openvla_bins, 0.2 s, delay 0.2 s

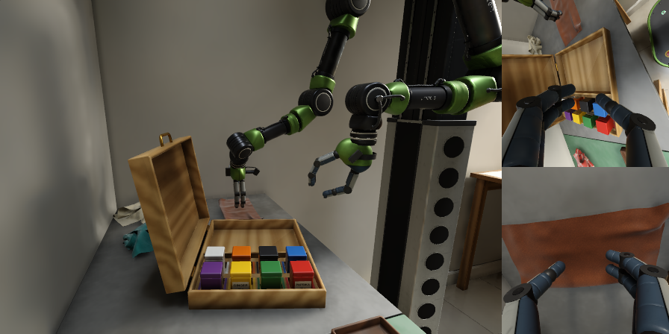R -50 131 1035, 1 98 21, 18 21 -96, 59, tips 0 -39 146, 12 38 147, -12 37 146. L 181 50 682, -60 70 39, 72 68 -11, 30, tips 0 24 145, 12 -23 146, -12 -23 147. Base. Camera 399, 0 -98 -22

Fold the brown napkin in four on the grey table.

128 129 128 128 128 128 120 128 128 128 128 128 128 128 128 128 128 128 128 128 128 128 60 128 128 128 128 128 128 128 128 128 128 128 128
